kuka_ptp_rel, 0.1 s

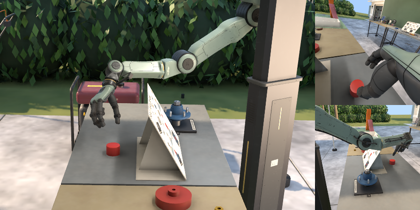R joints -78 52 41 45 -67 -29, 59 774 136, -47 -3 -88, -30 95 12, 75, tips 20 10 149, 30 103 150, 8 103 150, -13 48 80. Torso joints 690. Base. Camera -1548 1551 816, 80 -51 -32, -53 -85 3

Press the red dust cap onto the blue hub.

SET_torso({t1 -9.2})
